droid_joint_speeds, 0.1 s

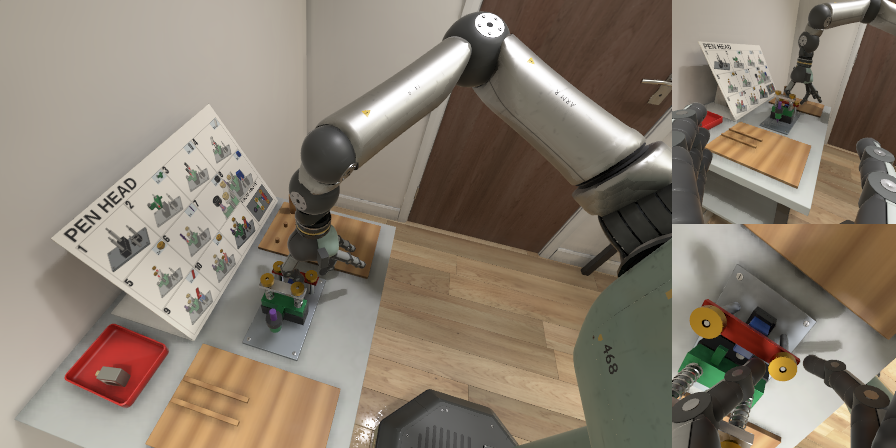R joints 115 30 -119 100 -70 18 -63, 546 -175 83, 1 0 -100, -77 -64 -1, 33, tips 0 -26 145, 23 102 130, 0 25 147, -23 103 129. L joints -21 59 37 112 -58 50 143, 445 313 225, 34 -94 -7, -94 -35 6, 126, tips 0 76 145, 23 -74 147, 0 -74 147, -23 -74 147. Torso joints 641. Base. Camera 435 167 642, 14 -65 -74, -96 -27 7

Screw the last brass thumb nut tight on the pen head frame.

[0.00, 0.00, 0.00, 0.00, 0.00, 0.00, 0.00, 0.82, 0.000, 0.091, 0.011, 0.000, 0.020, -0.020, 0.000, -0.091, 0.001, 0.000, 0.017, -0.008, 0.00, 0.00, 0.00, 0.00, 0.00, 0.00, 0.00, 0.00, 0.000, 0.000, 0.000, 0.000, 0.000, 0.000, 0.000, 0.000, 0.000, 0.000, 0.000, 0.000, 0.000, 0.000, 0.000, 0.00]
